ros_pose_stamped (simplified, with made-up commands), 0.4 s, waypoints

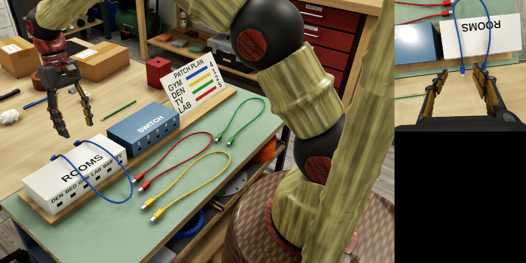R 697 79 102, -24 8 -97, 10 99 5, 68. Base. Camera -49 496 670, 48 -64 -60, -79 -61 0
pose: {position: {x: 0.6975, y: 0.0792, z: 0.1017}, orientation: {x: -0.045, y: -0.991, z: -0.033, w: 0.120}}
gripper: {position: 0.0684}
base: {forward: 0.0000, left: 0.0000, turn_left: 0.000}

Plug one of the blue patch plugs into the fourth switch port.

pose: {position: {x: 0.6904, y: 0.0620, z: 0.0935}, orientation: {x: -0.099, y: -0.931, z: -0.324, w: 0.135}}
gripper: {position: 0.0289}
base: {forward: 0.0001, left: 0.0001, turn_left: 0.000}
